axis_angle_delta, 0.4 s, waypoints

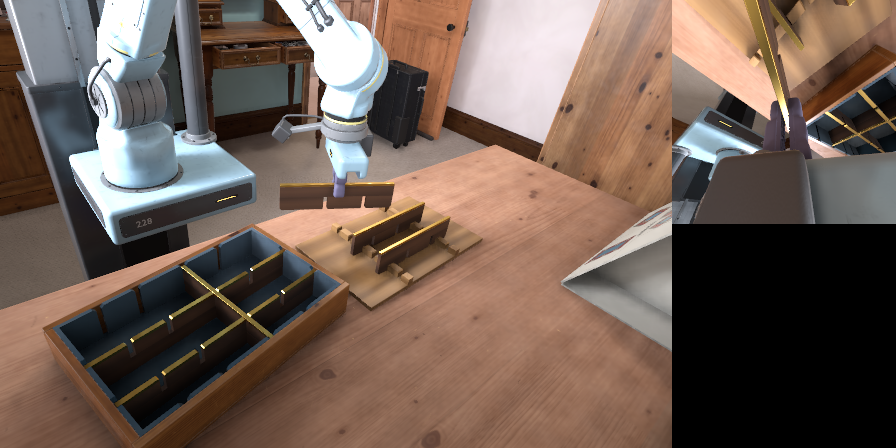R 502 173 129, 0 0 -100, 88 -48 0, 5. Camera 938 -234 460, -60 57 -56, 64 77 9

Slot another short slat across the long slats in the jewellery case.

position: 2.4 -9.8 -0.1; rotation: 0.01 0.00 -1.00 29.2; gripper: 0.0
